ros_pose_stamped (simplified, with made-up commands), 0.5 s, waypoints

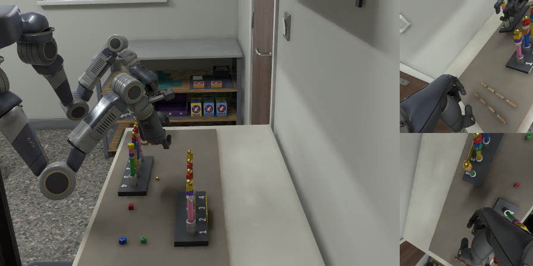R 525 -7 934, 34 86 -38, 8 -43 -90, 14, tips 17 27 106, 17 67 107, 6 43 74, -10 40 66, -21 39 59. L 420 322 919, 0 0 -100, -93 37 0, 14, tips 17 -27 107, 17 -67 107, 7 -43 74, -10 -40 66, -22 -39 60. Base. Camera 631 -1271 1462, -1 92 -39, 100 0 -3
right_pose: {position: {x: 0.5253, y: -0.0073, z: 0.9338}, orientation: {x: -0.828, y: 0.061, z: -0.169, w: 0.532}}
right_gripper: {position: 0.0138}
right_thumb: {thumb_x: 0.0169, thumb_y: 0.0266, thumb_z: 0.1063}
right_index: {index_x: 0.0172, index_y: 0.0675, index_z: 0.1074}
right_middle: {middle_x: 0.0058, middle_y: 0.0433, middle_z: 0.0736}
right_ring: {ring_x: -0.0096, ring_y: 0.0401, ring_z: 0.0661}
right_little: {little_x: -0.0213, little_y: 0.0388, little_z: 0.0594}
left_pose: {position: {x: 0.4197, y: 0.3225, z: 0.9194}, orientation: {x: 0.562, y: -0.827, z: -0.001, w: 0.002}}
left_gripper: {position: 0.0139}
left_thumb: {thumb_x: 0.0174, thumb_y: -0.0265, thumb_z: 0.1066}
left_index: {index_x: 0.0174, index_y: -0.0675, index_z: 0.1074}
left_middle: {middle_x: 0.0065, middle_y: -0.0433, middle_z: 0.0739}
left_ring: {ring_x: -0.0097, ring_y: -0.0402, ring_z: 0.0656}
left_little: {little_x: -0.0215, little_y: -0.0388, little_z: 0.0597}
base: {forward: 0.0000, left: 0.0000, turn_left: 0.000}

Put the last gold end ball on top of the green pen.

right_pose: {position: {x: 0.5482, y: -0.0183, z: 0.9130}, orientation: {x: -0.752, y: 0.343, z: -0.150, w: 0.542}}
right_gripper: {position: 0.0137}
right_thumb: {thumb_x: 0.0169, thumb_y: 0.0267, thumb_z: 0.1062}
right_index: {index_x: 0.0171, index_y: 0.0673, index_z: 0.1073}
right_middle: {middle_x: 0.0058, middle_y: 0.0434, middle_z: 0.0738}
right_ring: {ring_x: -0.0097, ring_y: 0.0401, ring_z: 0.0662}
right_little: {little_x: -0.0207, little_y: 0.0390, little_z: 0.0591}
left_pose: {position: {x: 0.4198, y: 0.3225, z: 0.9196}, orientation: {x: 0.562, y: -0.827, z: -0.001, w: 0.001}}
left_gripper: {position: 0.0144}
left_thumb: {thumb_x: 0.0174, thumb_y: -0.0266, thumb_z: 0.1066}
left_middle: {middle_x: 0.0065, middle_y: -0.0433, middle_z: 0.0740}
left_ring: {ring_x: -0.0097, ring_y: -0.0402, ring_z: 0.0657}
left_little: {little_x: -0.0214, little_y: -0.0388, little_z: 0.0597}
base: {forward: -0.0001, left: 0.0002, turn_left: 0.000}
